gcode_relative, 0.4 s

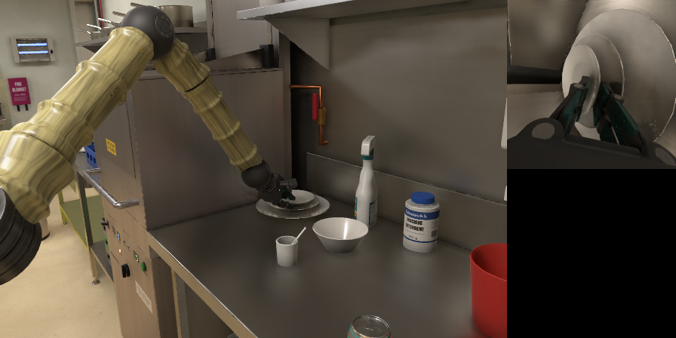R 879 -598 949, 73 -29 -62, -57 23 -79, 18. Camera -425 -712 1425, 95 16 -27, 15 -99 -4

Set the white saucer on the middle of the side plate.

G91 G1 X-8.3 Y3.1 Z4.3
